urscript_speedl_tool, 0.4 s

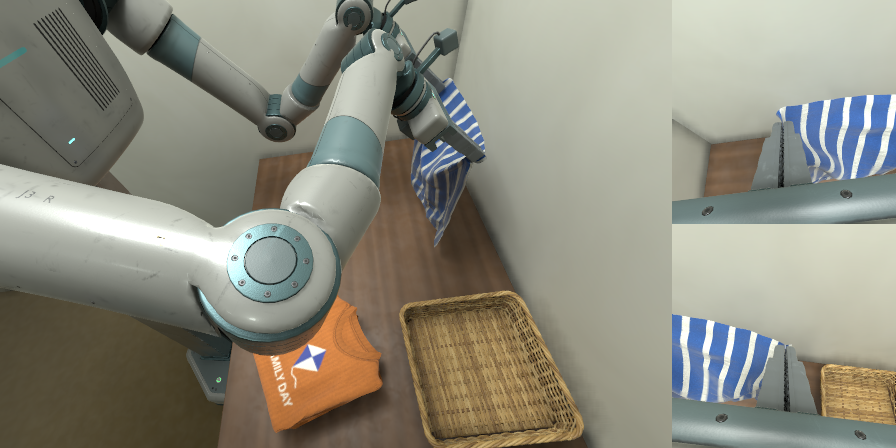R 208 386 444, 70 71 4, 6 0 -100, 2. L 193 387 691, 71 71 5, 7 0 -100, 2. Base. Camera 764, -10 79 61, 99 12 0

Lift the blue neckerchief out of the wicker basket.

speedl(in_tool([0.013, 0.005, -0.004, 0.00, 0.00, 0.00]), a=5) # right
rq_move(255) # right
speedl(in_tool([0.013, -0.003, -0.005, 0.00, 0.00, 0.00]), a=5) # left
rq_move(255) # left
set_base([0.000, 0.000, 0.000])
